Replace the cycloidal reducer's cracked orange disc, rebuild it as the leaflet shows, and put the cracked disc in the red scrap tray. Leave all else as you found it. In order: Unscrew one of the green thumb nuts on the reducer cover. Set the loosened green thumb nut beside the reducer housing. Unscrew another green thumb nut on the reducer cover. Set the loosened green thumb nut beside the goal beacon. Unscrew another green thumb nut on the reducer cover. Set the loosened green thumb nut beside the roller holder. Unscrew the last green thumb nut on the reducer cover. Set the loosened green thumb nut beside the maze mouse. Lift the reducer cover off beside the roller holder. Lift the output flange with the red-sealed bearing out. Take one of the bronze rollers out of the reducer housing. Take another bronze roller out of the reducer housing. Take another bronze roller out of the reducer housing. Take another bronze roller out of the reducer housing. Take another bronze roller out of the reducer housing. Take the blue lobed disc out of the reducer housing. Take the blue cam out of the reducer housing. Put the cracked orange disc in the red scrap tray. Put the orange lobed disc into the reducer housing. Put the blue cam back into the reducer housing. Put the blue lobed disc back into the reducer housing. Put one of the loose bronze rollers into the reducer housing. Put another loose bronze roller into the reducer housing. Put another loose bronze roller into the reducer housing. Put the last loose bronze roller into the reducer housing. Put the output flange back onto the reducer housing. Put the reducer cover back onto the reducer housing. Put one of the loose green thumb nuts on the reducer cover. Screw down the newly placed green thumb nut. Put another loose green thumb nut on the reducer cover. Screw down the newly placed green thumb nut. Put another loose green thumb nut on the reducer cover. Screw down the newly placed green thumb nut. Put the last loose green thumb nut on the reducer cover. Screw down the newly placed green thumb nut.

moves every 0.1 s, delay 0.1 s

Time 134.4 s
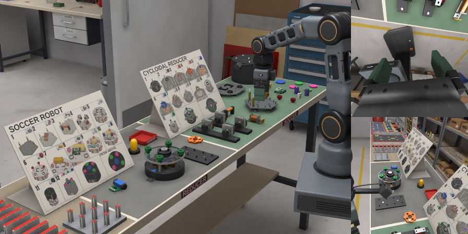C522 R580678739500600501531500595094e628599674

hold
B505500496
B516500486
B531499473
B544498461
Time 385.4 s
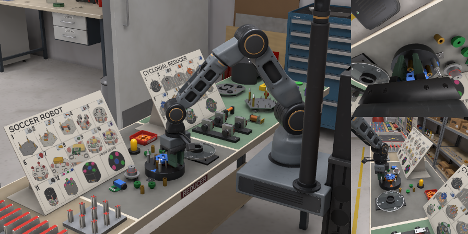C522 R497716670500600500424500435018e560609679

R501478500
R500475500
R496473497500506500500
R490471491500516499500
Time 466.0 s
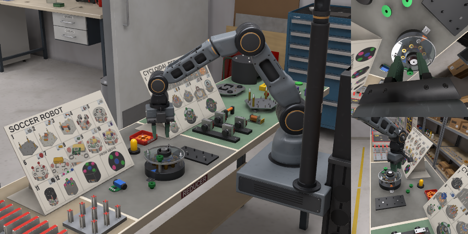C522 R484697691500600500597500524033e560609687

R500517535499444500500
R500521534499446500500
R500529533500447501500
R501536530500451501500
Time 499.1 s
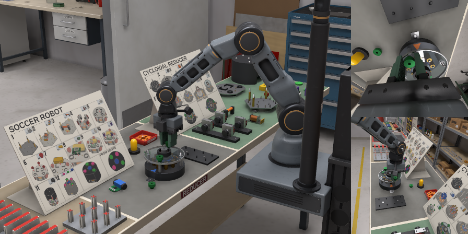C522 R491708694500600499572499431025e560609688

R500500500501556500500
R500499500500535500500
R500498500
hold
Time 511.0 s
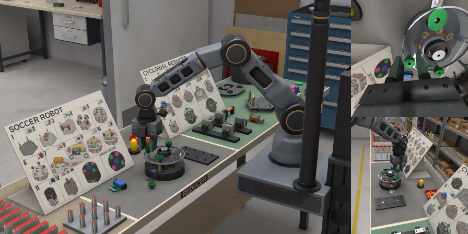C522 R472707683500600500596500472030e548618684

R500500500500441500500
R500500500500442500500
R500500500499441500500
R500500500499441500500
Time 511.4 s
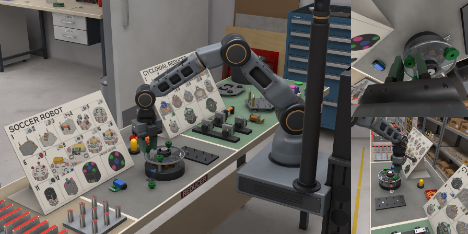C522 R472707683500600500582500557030e548618684

R500500500500440500500
R500500500500441500500
R500500500500441500500
R500500500500441500500
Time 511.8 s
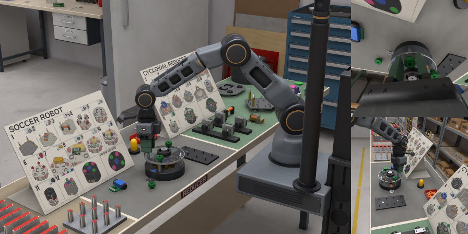C522 R472707683500600500507500600030e548618684

R500500500500441500500
R500500500499441500500
R500500500499441500500
R500500500500441500500
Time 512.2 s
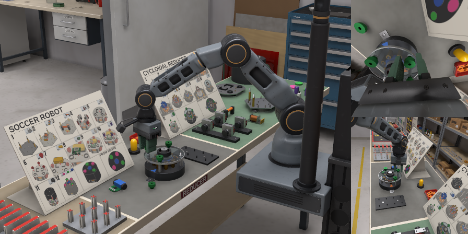C522 R472707683500600500426500568030e548618684

R500499500500441500500
R500500500500441500500
R500500501500441500500
R501500500500441500500
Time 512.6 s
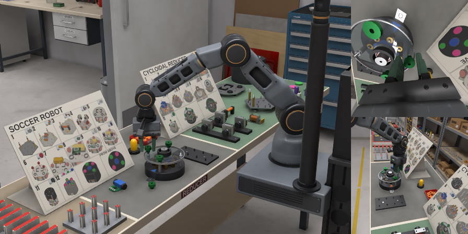C522 R472707683500600500401500485030e548618684

R500500500499446500488
R500500500499465500500
hold
hold
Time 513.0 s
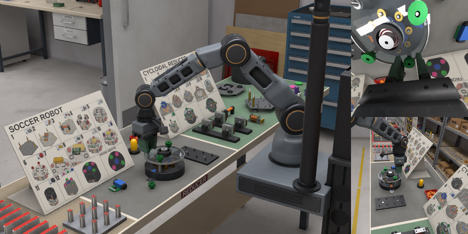C522 R472707683500600500437500422030e548618684

hold
R500500500500500500500
R500500500500504500500
R500500500500525500500
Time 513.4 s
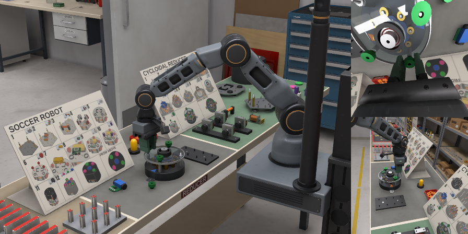C522 R473707683500600500438500421023e548618684

R500500500500547500500
R500500500501556500500
R500500500501559500500
R500500500500559500500
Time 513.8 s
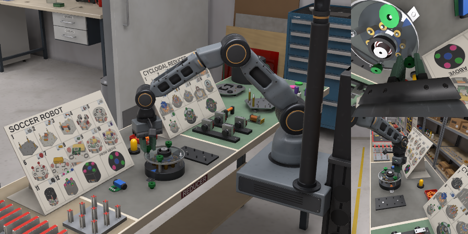C522 R473707683500600500405500469023e548618684

R500500500500559500500
R500500500500559500500
R500500500500559500500
R500500500501559500500
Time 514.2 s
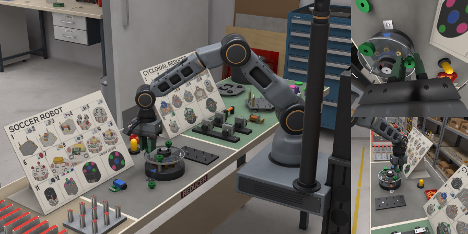C522 R472707683500600500416500555023e548618684

R500500500501559500500
R500500500500559500500
R500500500500560500500
R500500500500559500500
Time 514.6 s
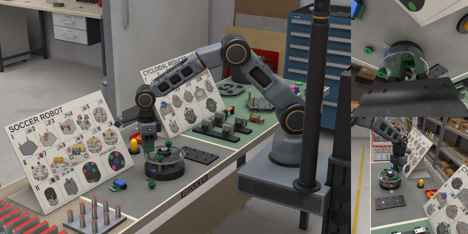C522 R472707683500600500490500600023e548618684

R500500500500559500500
R500500500500559500500
R500500500500559500500
R500500500500558500500
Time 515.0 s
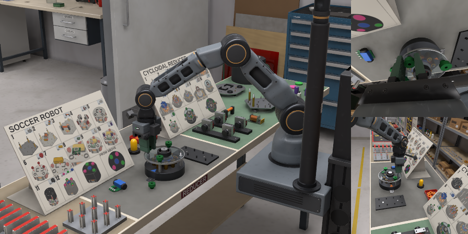C522 R472707683500600500572500570023e548618684

R500500499501559500500
R500500499501559499500
R500500499500559500500
R500500500500559500500
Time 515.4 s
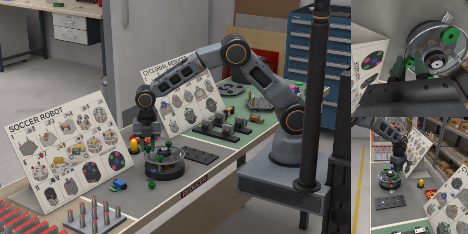C522 R472707683500600500599500489023e548618684

R500500500500560500500
R500500500501559500500
R500500500501555500500
R500500500500534500500
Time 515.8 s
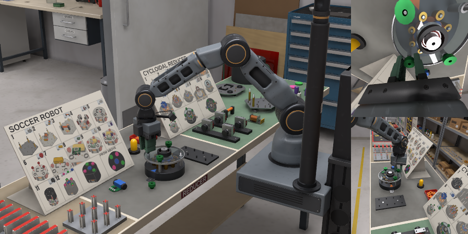C522 R472707683500600500553500415023e548618684

hold
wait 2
R500500500500500500510
R500500500500500500507
hold
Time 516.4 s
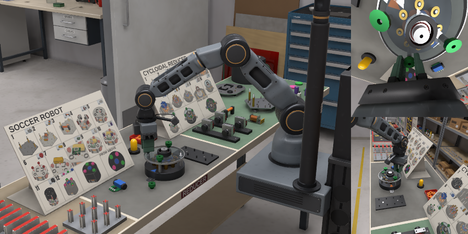C522 R472707683500600500525500403023e548618684

hold
hold
hold
R500499500500487500500
